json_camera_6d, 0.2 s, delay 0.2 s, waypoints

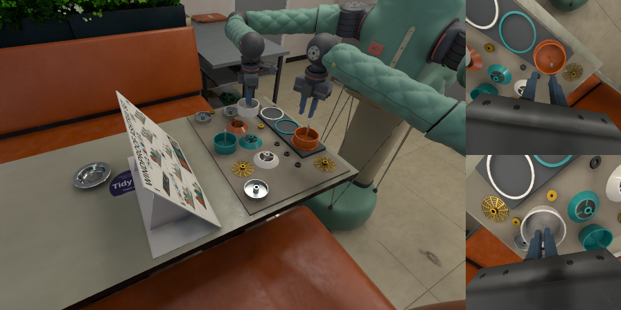R 63 -222 941, -1 74 67, 9 67 -73, 7. L 256 -149 811, 0 74 68, 76 45 -48, 24. Base. Camera 1351, 1 -74 -68
{"right": {"position": [0.063, -0.222, 0.941], "rotation": [0.996, -0.052, 0.073, 0.089, 0.672, -0.735], "gripper": 0.007}, "left": {"position": [0.256, -0.149, 0.811], "rotation": [0.655, -0.509, 0.558, 0.756, 0.446, -0.480], "gripper": 0.024}, "base": [0.000, 0.000, 0.000]}

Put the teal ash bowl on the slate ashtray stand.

{"right": {"position": [0.142, -0.251, 0.969], "rotation": [0.996, -0.057, 0.074, 0.093, 0.678, -0.730], "gripper": 0.001}, "left": {"position": [0.151, -0.139, 0.812], "rotation": [0.655, -0.509, 0.559, 0.756, 0.447, -0.479], "gripper": 0.024}, "base": [0.000, 0.000, 0.000]}
